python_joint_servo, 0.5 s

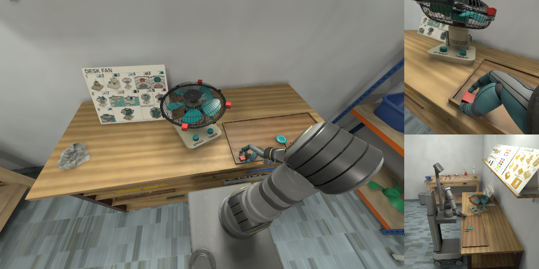R joints 77 6 18 143 56 60 -94, 284 -90 25, -5 57 -82, 100 9 0, 17, tips 13 19 104, 13 60 105, 5 37 62. Torso joints 492. Base. Head -9 53. Camera 13 147 606, 60 -9 -79, -15 -99 0
arm.servo_j([1.345, 0.108, 0.319, 2.489, 0.981, 1.043, -1.645])
arm.gripper.move(0.017)
arm.move_thumb(0.013, 0.019, 0.104)
arm.move_index(0.013, 0.060, 0.105)
arm.move_middle(0.005, 0.037, 0.062)
torso.move(0.492)
base.move(0.000, 0.000, 0.000)
head.move(-0.148, 0.919)

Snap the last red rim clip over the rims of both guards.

arm.gripper.move(0.011)
arm.move_thumb(0.012, 0.020, 0.104)
arm.move_index(0.013, 0.051, 0.105)
